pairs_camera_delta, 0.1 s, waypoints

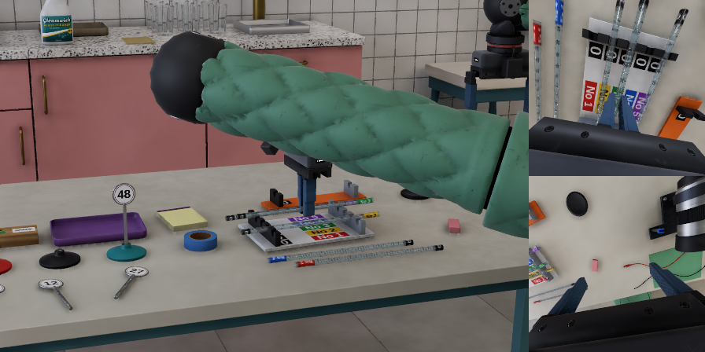R 452 -119 1691, 0 96 28, 97 -7 22, 110. L 80 60 1651, 0 96 28, -37 -26 89, 8. Camera 574, 0 -96 -28

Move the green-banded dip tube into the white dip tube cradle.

R: position x=-1 y=+0 z=+0 rotation rx=+0.0 ry=+0.0 rz=+0.1 | L: position x=-1 y=+4 z=+1 rotation rx=+0.5 ry=+0.0 rz=-0.1 grip=-8
